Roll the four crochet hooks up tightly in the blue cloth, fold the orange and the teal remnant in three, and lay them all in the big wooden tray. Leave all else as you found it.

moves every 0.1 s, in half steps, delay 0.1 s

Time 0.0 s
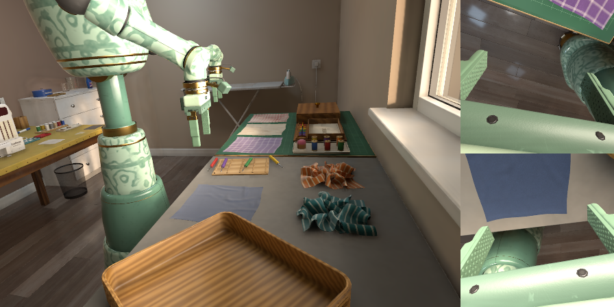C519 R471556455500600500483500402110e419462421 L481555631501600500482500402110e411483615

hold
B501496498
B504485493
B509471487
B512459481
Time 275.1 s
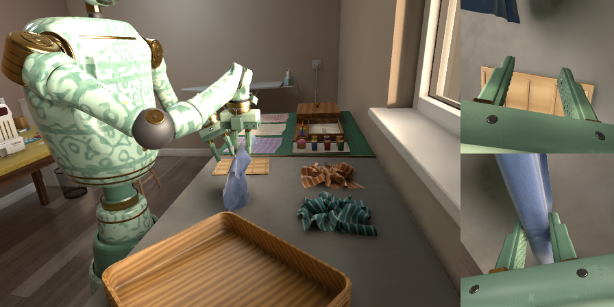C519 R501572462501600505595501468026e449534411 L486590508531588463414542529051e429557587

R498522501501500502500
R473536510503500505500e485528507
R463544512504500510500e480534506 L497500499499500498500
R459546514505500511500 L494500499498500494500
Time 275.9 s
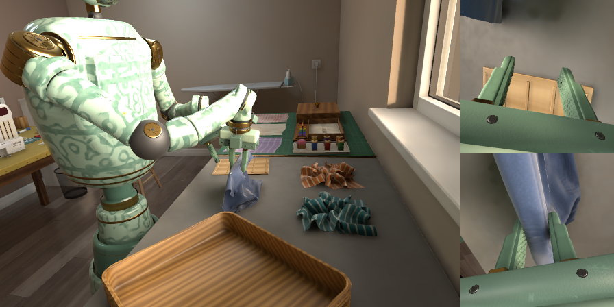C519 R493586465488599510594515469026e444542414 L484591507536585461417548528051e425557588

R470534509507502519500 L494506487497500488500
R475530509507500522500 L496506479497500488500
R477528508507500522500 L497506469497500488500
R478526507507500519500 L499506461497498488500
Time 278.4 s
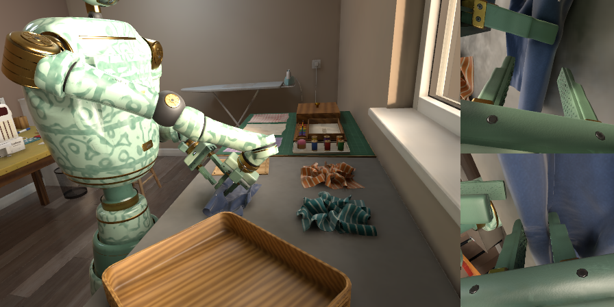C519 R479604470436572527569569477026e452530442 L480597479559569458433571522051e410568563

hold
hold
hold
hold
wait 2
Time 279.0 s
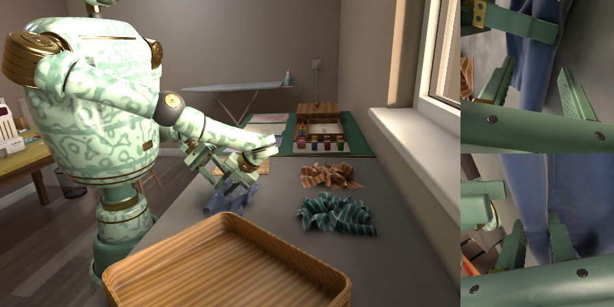C519 R479604470436572527569569477026e452530442 L480597479559569458433571522051e410568563

hold
hold
hold
hold
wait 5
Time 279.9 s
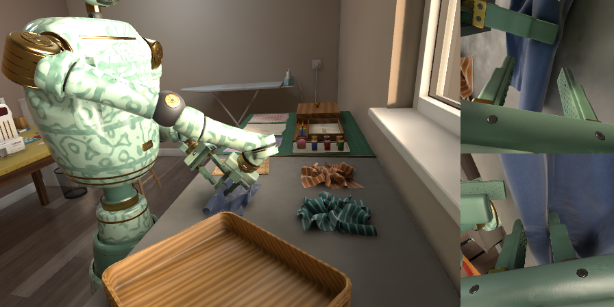C519 R479604470436572527569569477026e452530442 L480597479559569458433571522051e410568563

hold
hold
hold
hold
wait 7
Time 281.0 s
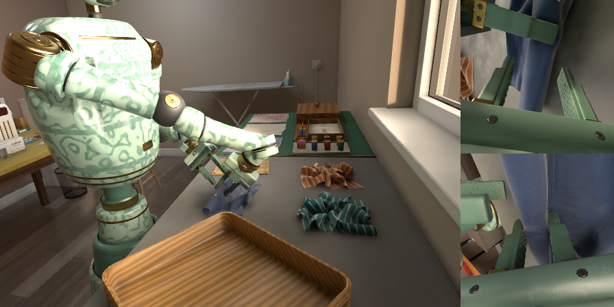C519 R479604470436572527569569477026e452530442 L480597479559569458433571522051e410568563

hold
hold
hold
hold
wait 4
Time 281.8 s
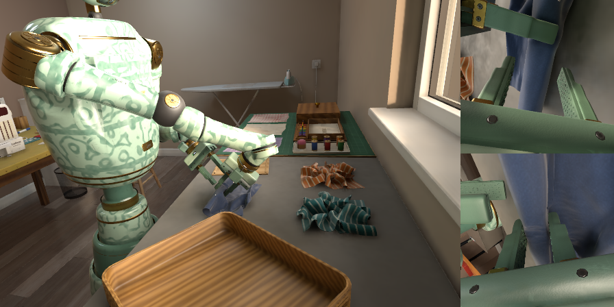C519 R479604470436572527569569477026e452530442 L480597479559569458433571522051e410568563

hold
hold
hold
hold
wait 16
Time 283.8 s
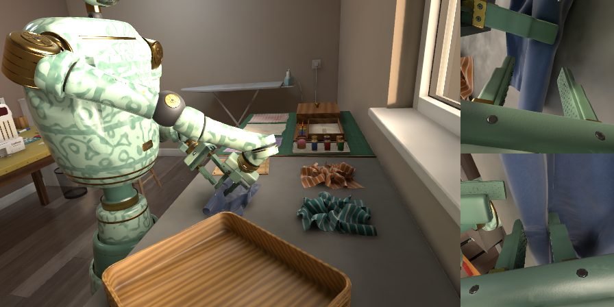C519 R479604470436572527569569477026e452530442 L480597479559569458433571522051e410568563

hold
hold
hold
hold
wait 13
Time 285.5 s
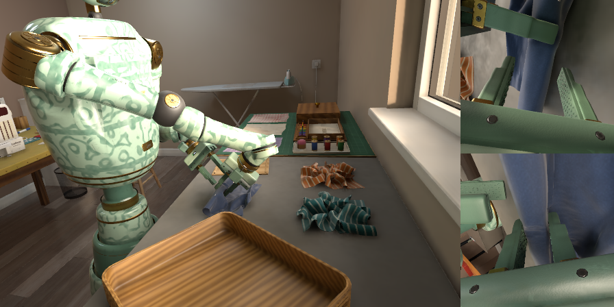C519 R479604470436572527569569477026e452530442 L480597479559569458433571522051e410568563

hold
hold
hold
hold
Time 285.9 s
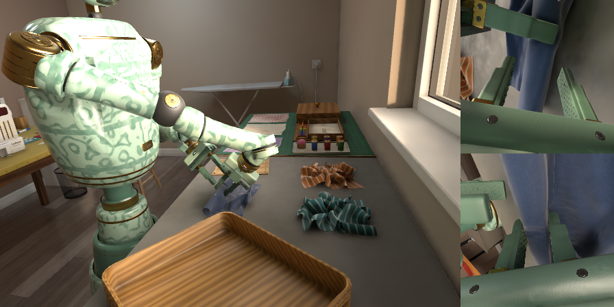C519 R479604470436572527569569477026e452530442 L480597479559569458433571522051e410568563

hold
hold
hold
hold
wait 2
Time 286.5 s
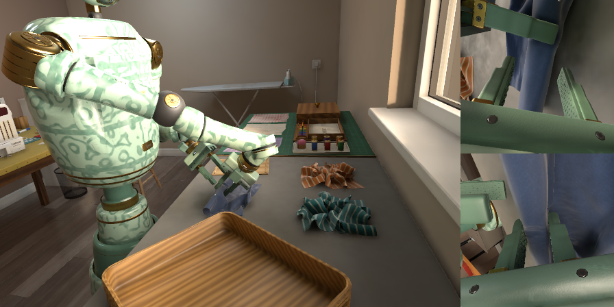C519 R479604470436572527569569477026e452530442 L480597479559569458433571522051e410568563

hold
hold
hold
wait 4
L503502501
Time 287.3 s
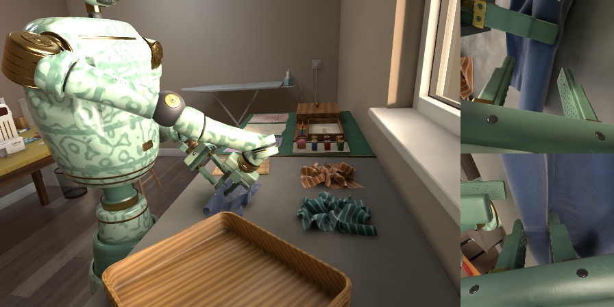C519 R479604470436572527569569477026e452530442 L480597479559569458433571522051e410568563

L507506503
L511510502
L514512503499500498500
L514512500
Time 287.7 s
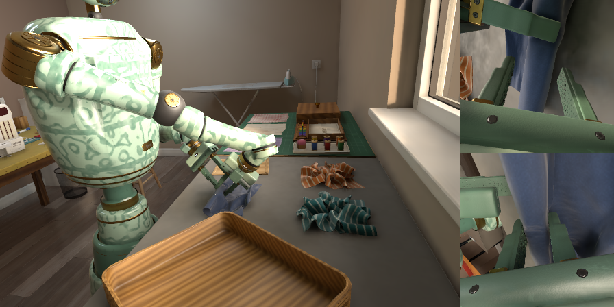C519 R479604470436572527569569477026e452529442 L482599480559569458433571522051e411568564

L514512500499502498500
L516512499
L515512498499500498497
L512508497
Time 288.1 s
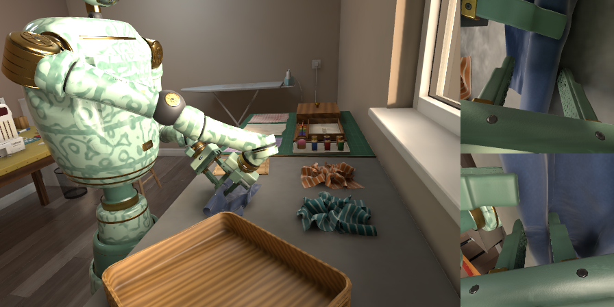C519 R479604470436572527569569477026e452529442 L485602480560568457434572522050e414568565

L510508496500500500497
L508506497
L505504497500500500497
L502502499
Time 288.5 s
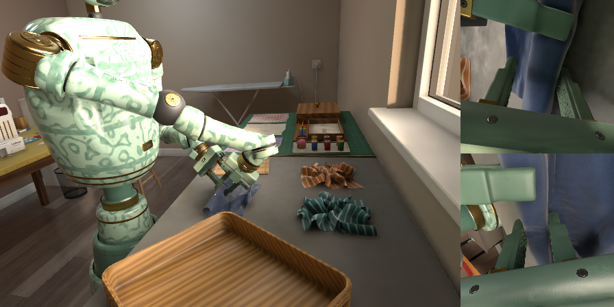C519 R479604470436572527569569477026e452529442 L487604479560568457434572522042e416569564

L498502501500500500497
L497502502
L496502500500500500497
L496502500
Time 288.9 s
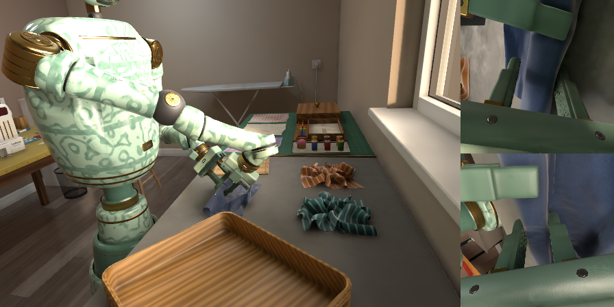C519 R479604470436572527569569477026e452529442 L487604479560568457434572522036e416569564

L496502500500500500497
hold
L500500500500500500497
L500500500
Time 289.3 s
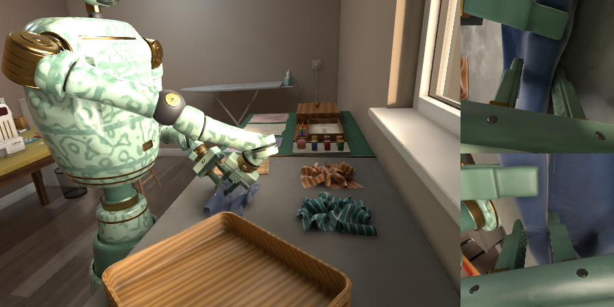C519 R479604470436572527569569477026e452529442 L487605479560568457434572522030e416569564

L498500501500500500497
hold
L497500499500500500497
hold
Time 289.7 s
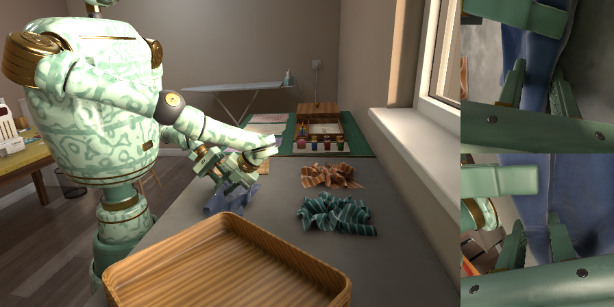C519 R478605470436572527569569477026e452529442 L487605479560568457434572522026e416569564

L499500498
hold
hold
hold
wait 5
